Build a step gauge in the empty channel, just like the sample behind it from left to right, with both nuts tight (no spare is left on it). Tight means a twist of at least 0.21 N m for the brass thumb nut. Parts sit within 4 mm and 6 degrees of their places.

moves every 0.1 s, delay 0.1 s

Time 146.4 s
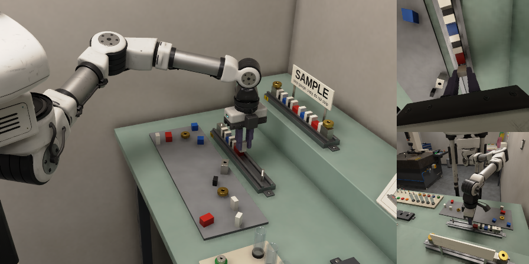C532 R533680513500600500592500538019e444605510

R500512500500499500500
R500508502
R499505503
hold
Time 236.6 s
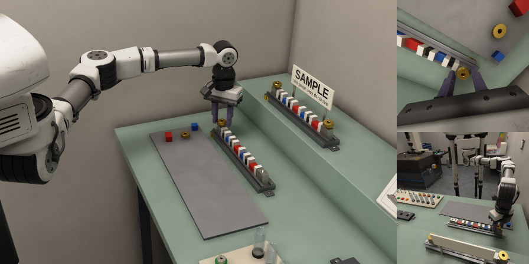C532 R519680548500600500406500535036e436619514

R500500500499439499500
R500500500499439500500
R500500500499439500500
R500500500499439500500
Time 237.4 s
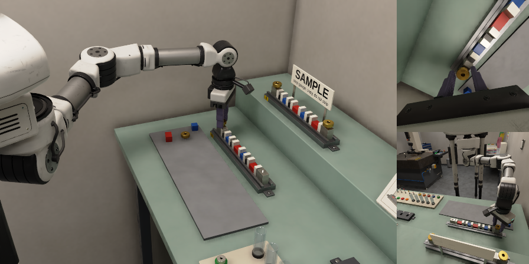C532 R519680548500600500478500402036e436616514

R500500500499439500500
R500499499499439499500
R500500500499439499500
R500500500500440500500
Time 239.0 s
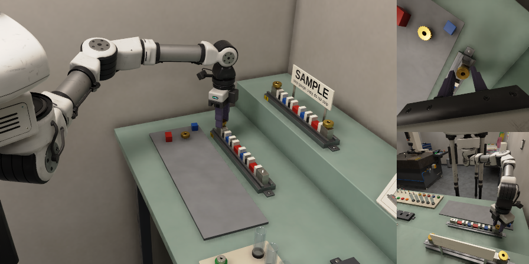C532 R519680548500600500545500589036e437611513

R500500500500500500479
hold
hold
hold
hold
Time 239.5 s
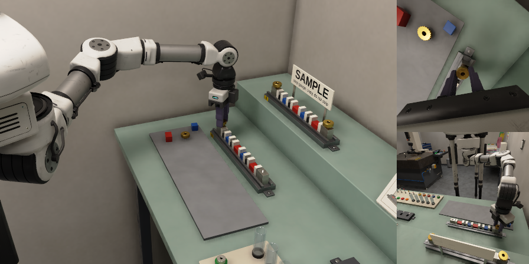C532 R519680548500600500545500589027e437611513

hold
R500500500500513500500
R500500500501536500500
R500500500501554500500
R500500500501561500500
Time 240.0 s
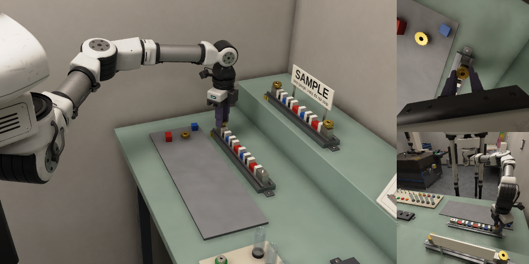C532 R519680548500600500563500578027e437611513

R500500500501562500500
R500500500501562500500
R500500500501561500500
R500500500501561500500
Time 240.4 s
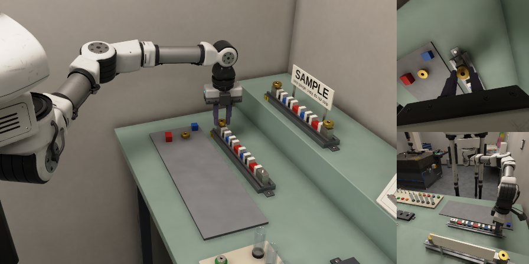C532 R519680548500600500600500503027e436613513

R501500500501562500500
R501500500501562500500
R501500500501562500500
R501500500501562500500
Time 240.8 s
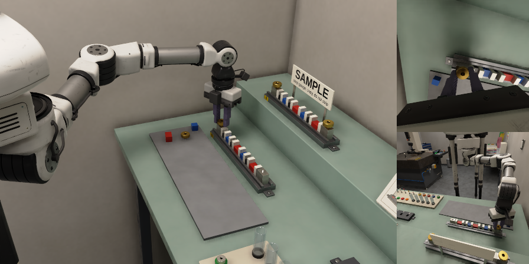C532 R519680548500600499568500426027e436615514

R501500500501562500500
R501500500501561500500
R501500500502561500500
R501500499502562500500
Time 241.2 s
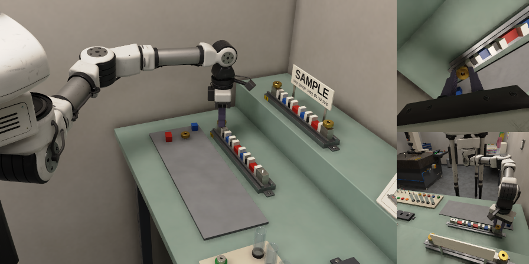C532 R519680548500600499488499401027e436617514

R501500499501562500500
R501500499501562500500
R501500499501562500500
R501500499501562500500
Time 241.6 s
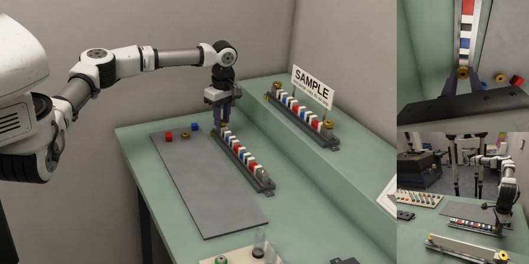C532 R519680548500600500417500445027e435618514

R501500498500549500500
R501500498500526501500
hold
R500500499500502500500
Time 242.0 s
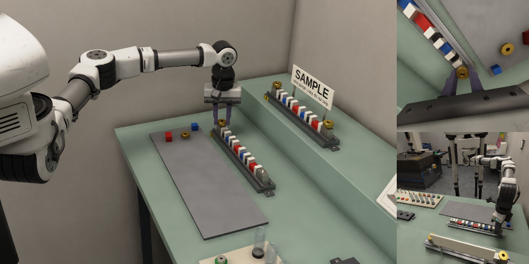C532 R519680548500600500400500506027e435619514

hold
hold
R501500499500524500500
R501500499500547500500
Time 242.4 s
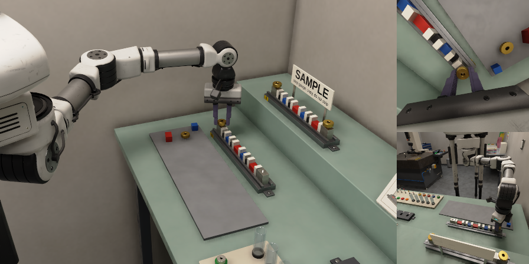C532 R519680548500600500400500509027e436619514

R500500499501559500500
R501500500501556500500
R501500500500537500500
R501500500500517500500
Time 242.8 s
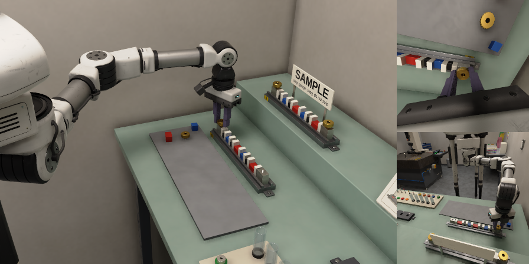C532 R519680548500600500434500575028e435619514

hold
hold
R500500499500500500515
R500500499500500500513
hold
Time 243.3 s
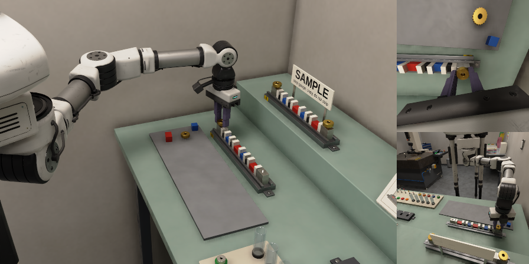C532 R519680548500600500439500579027e435619514

hold
R500499501
R500493501500498500500
R499486500500495500500
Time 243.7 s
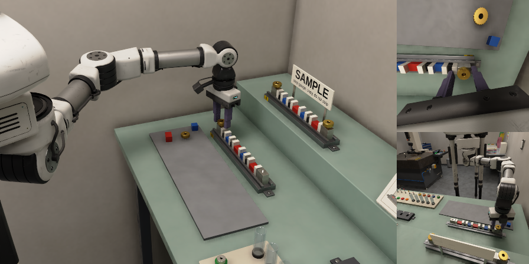C532 R519680548500600500439500579040e435619514

R492481499500481500500
R485482498499465500500
R481487498499456500500
R481493498499455499500
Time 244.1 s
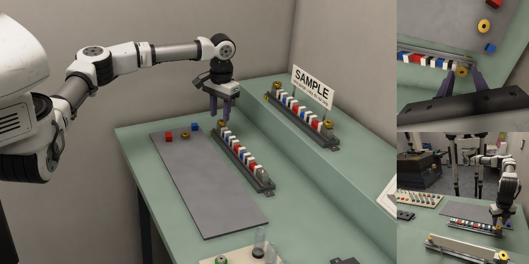C532 R516673548500600500421500561040e432616514

R482497498499455499500
R482498498499455500500
R482499498499455500500
R481500498499455500500
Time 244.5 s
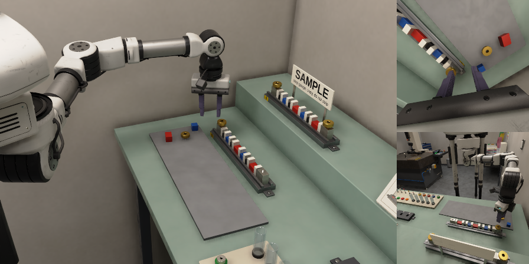C532 R509671547500600500400500503040e424613515

R480501498499454500500
R478501498499455500500
R475503497500461500500
R472506497500469500500
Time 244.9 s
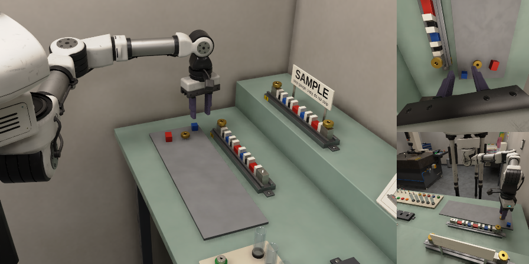C532 R501671546500600500418500443040e416611515

R475513497500481500500
R482519498
R490520499499499500500
R496515500
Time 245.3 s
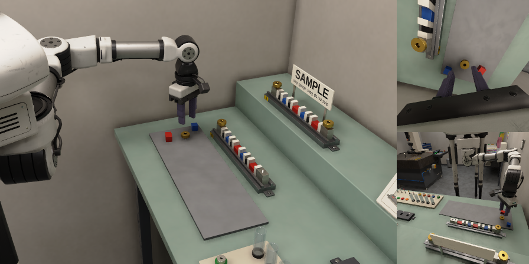C532 R491676545500600501439500421040e406611515

R500507500
hold
hold
R500500500
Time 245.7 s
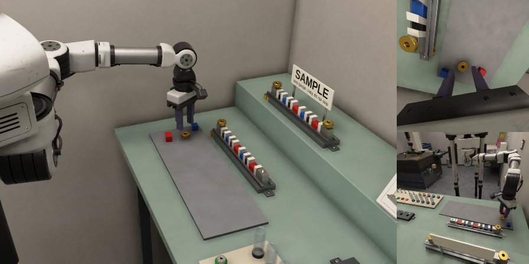C532 R490680545500600500438500421040e405613515

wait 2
R500506500
R500512500
R500519500
R500521500
R500518500
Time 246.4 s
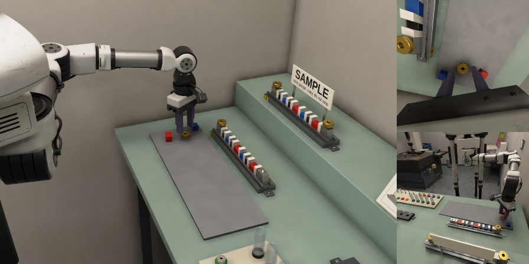C532 R490684545500600500438500421040e406615515

R500512500
R500506500
R500502500
hold
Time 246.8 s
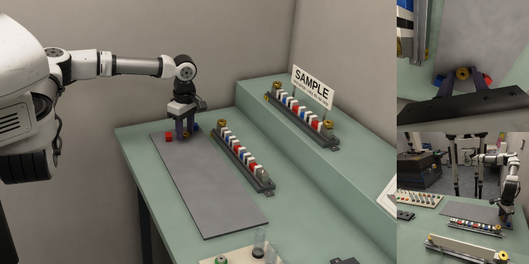C532 R490689545500600500438500421040e406618515

hold
R500500500500500500477
hold
hold
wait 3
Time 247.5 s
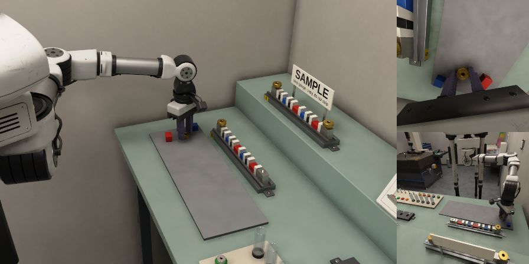C532 R490690545500600500438500421027e406618515

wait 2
R500495500
R500487500
R501476498500496500500e500491499
R504465495500490500500
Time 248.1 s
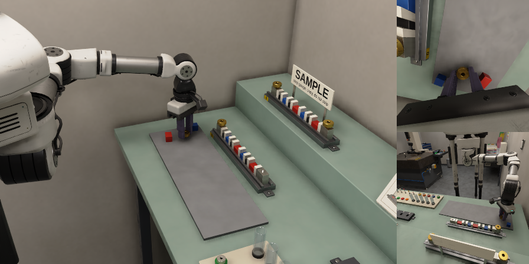C532 R490687545500600500438500421027e406617515

R511464488500480500500
R521473477500468500500
R528487470499459500500
R530495469499454500500
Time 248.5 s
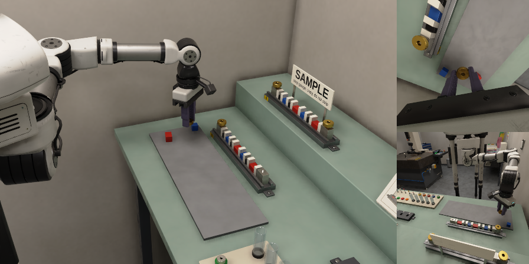C532 R495675540500600500462500408027e408610515

R528499470499452500500
R526500471500452499500
R525500473500452499500
R524500474499452499500
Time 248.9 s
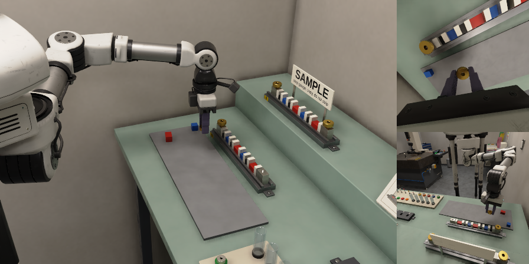C532 R506674528500600500526500403027e417606514

R523500474499452500500
R523500475499452500500
R524499474500452500500
R524500474500451499500
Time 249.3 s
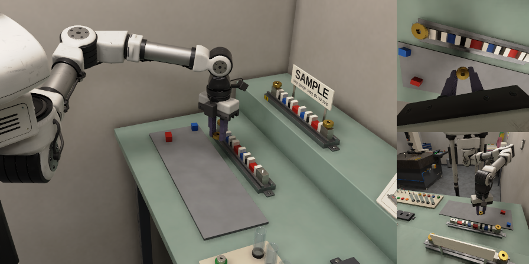C532 R516673517500600500580500440027e427602513

R525499473500452499500
R525500473499452499500e526494493
R527499471499452500500e529495491
R529500469499452500500
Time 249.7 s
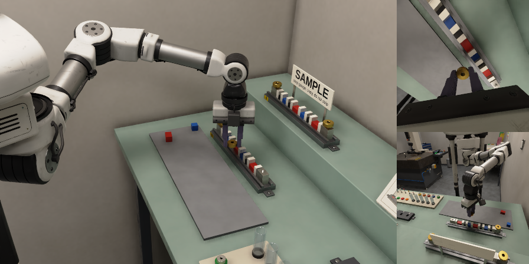C532 R526673507500600500600500504027e437599510

R531499467499454500500
R533499465500458499500
R531500466500469499500
R527503470500485500500
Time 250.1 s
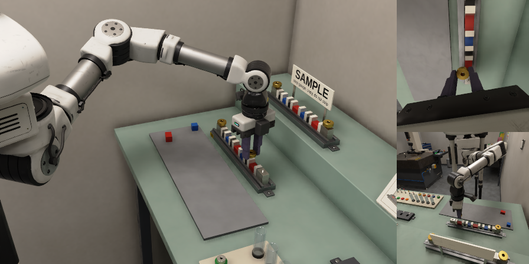C532 R538673494500600500578500563027e450596504

R519506479
R512508488
R506506495
hold
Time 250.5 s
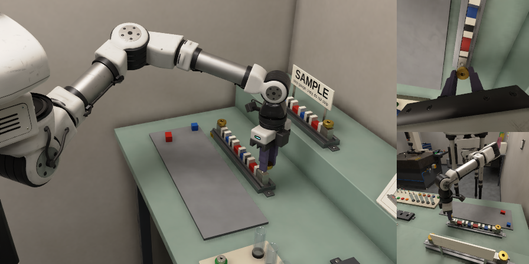C532 R547676484499600500569500573027e460597500

R500501499
hold
hold
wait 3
R497500503
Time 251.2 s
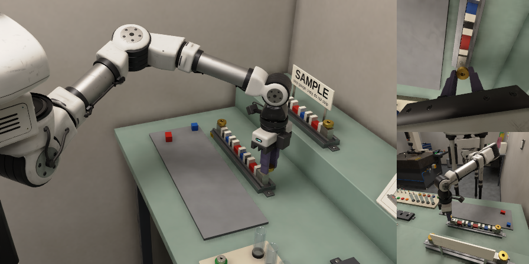C532 R547676484500600500569500572027e461598500

R494500506500499500500
R493501508
R494502507
R496503505
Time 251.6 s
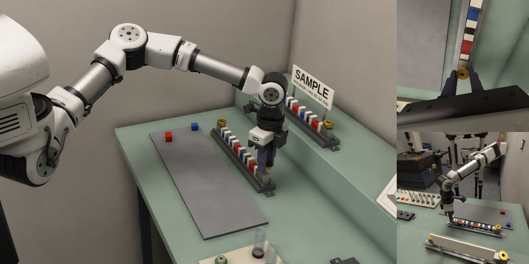C532 R545677486500600500568500573027e459598501

R498504502
R500504500
R500504500
hold
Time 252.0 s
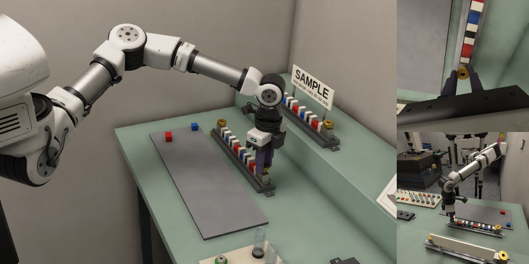C532 R545678487500600500568500573027e458598501

hold
R500502500500523500500
R500502500500547500500
R500502500501559500500
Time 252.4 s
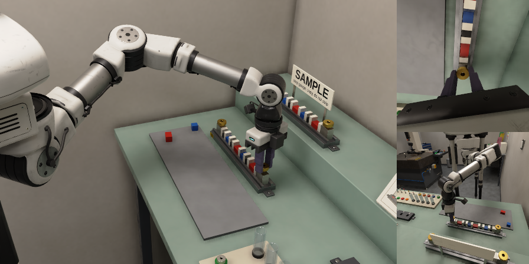C532 R545678487500600500581500558027e458599502

R500502500501560500500
R500502500501560500500
R500502500500560500500
R500502500500560500500
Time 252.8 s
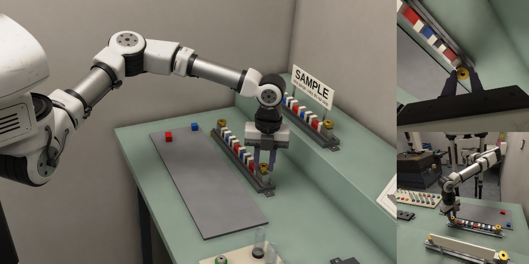C532 R544678487500600500598500479027e457603503

R500502500501560500500
R500502500501560500500
R500502500501560500500
R500502500500560500500
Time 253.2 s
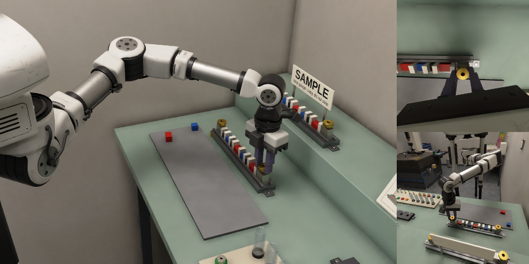C532 R544678487500600500551500414027e457607505

R500501500500560500500
R500501500501560500500
R500501500501560500500
R500501500501560500500
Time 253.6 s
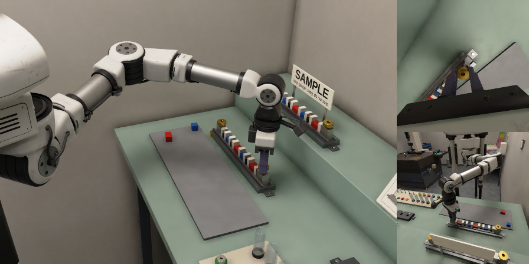C532 R544678487500600500470500405027e456610506

R500501499501560500500
R500501499501559500500
R500501499501559500500
R500501499501560500500
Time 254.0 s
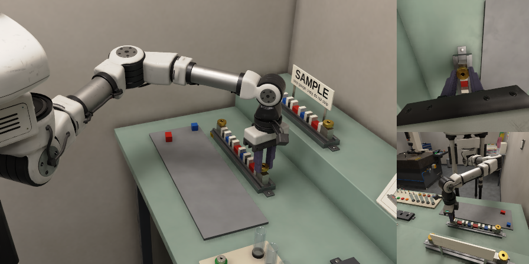C532 R544679487500600500409500458027e456613506

R500501499501560500500
R500501499501560500500
R500501499501560500500
R500501499501559500500
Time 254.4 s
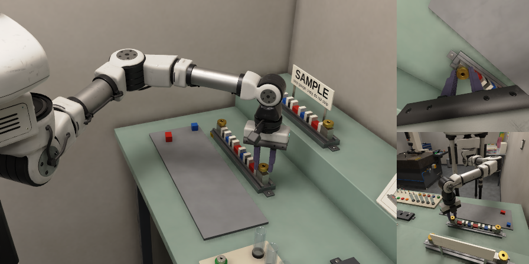C532 R545679487500600500408500539027e457615506

R499501499500559500500
R499501499500560500500
R499501499501556501500
R499501499501536501500
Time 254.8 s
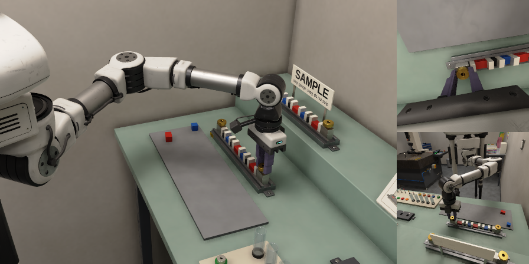C532 R545679487501600500467500594027e456617507

R500501500500515500500
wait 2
R500501500500500500514
R500501499500500500510
hold
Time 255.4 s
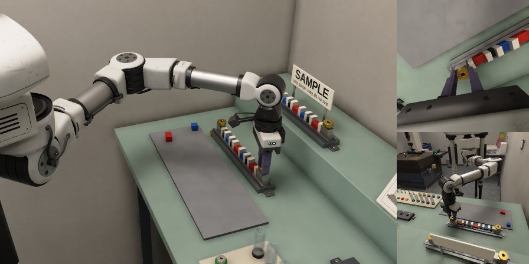C532 R545679487500600500489500599026e456618507

hold
hold
hold
R500500501500495500500
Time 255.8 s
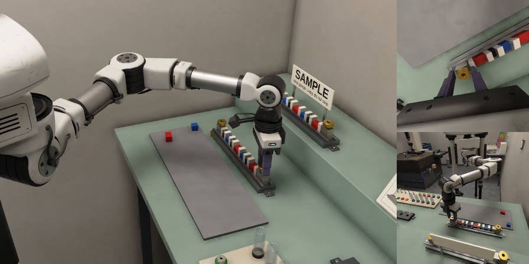C532 R545679487500600500489500599036e456618507

R500500501500475500500
R500500500499453500500
R500499500499441500500
R500500500499438500500
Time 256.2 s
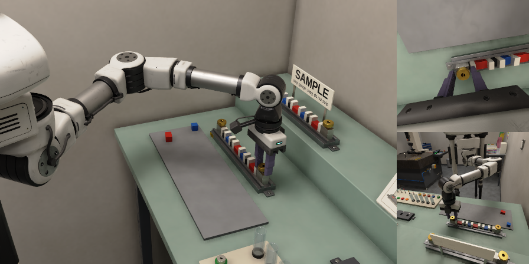C532 R544679487500600500448500586037e456617507

R500500500499437500500
R500500500499437500500
R500500500499438500500
R500500500499438500500
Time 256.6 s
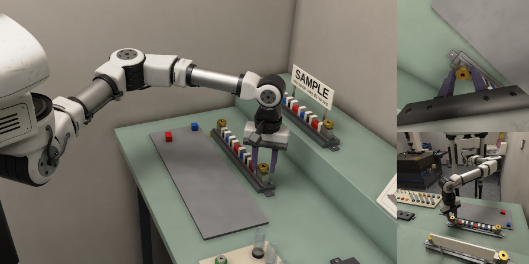C532 R545679487500600500401500515037e457615506

R500500500499437500500
R500500500499437500500
R500500500500438500500
R500500500500438500500
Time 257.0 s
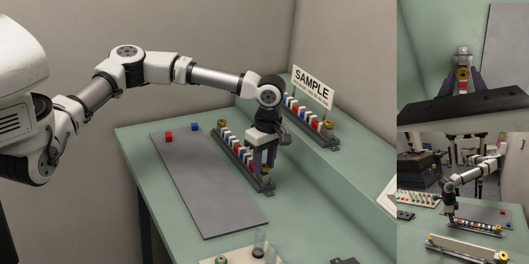C532 R544679487500600500425500433037e457612506

R500500500499438500500e501496499
R500500500499437499500
R500500500499437499500
R500499500500437500500
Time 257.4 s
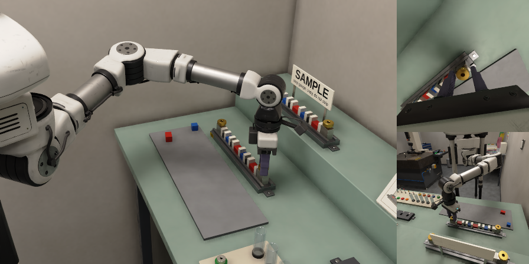C532 R545679487500600500503500400037e457610505

R500500500499438500500
R500500500499438500500
R499500500499438500500
R500499499499437500500
